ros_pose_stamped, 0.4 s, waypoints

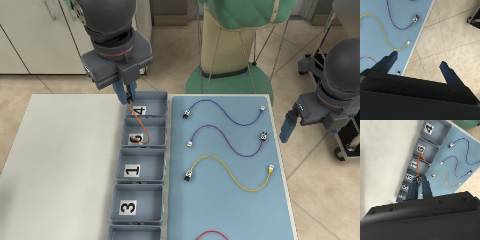R 684 -525 265, 0 -1 -100, -43 90 -1, 11. L 784 -145 162, 0 0 -100, 0 100 0, 110. Camera 1078 -489 726, -56 10 -82, 19 98 -1
right_pose: {position: {x: 0.6843, y: -0.5254, z: 0.2651}, orientation: {x: 0.222, y: -0.975, z: 0.003, w: 0.000}}
right_gripper: {position: 0.0111}
left_pose: {position: {x: 0.7839, y: -0.1447, z: 0.1622}, orientation: {x: 0.000, y: -1.000, z: -0.001, w: 0.001}}
left_gripper: {position: 0.1100}

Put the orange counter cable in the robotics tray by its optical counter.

right_pose: {position: {x: 0.6571, y: -0.5266, z: 0.1290}, orientation: {x: 0.429, y: -0.903, z: 0.001, w: -0.002}}
right_gripper: {position: 0.0000}
left_pose: {position: {x: 0.7836, y: -0.1446, z: 0.1624}, orientation: {x: 0.000, y: -1.000, z: -0.001, w: 0.000}}
